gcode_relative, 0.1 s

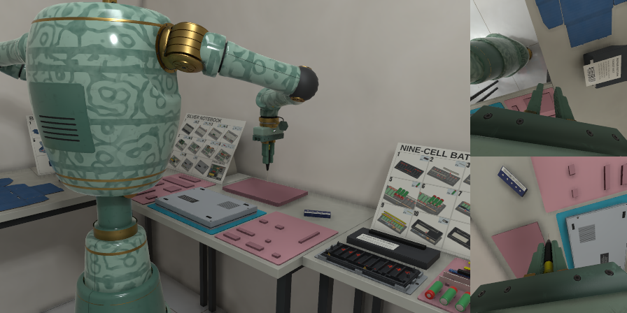R 439 -309 182, 0 -1 -100, -93 37 0, 14. L 264 386 199, 1 0 -100, 76 64 1, 22. Base. Camera -842 -786 506, 88 42 -22, 43 -90 1

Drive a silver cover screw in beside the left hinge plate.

T1 G91 G1 X0.7 Y-21.8 Z-7.4 A-0.1 B0.1 C-3.4 S0.4
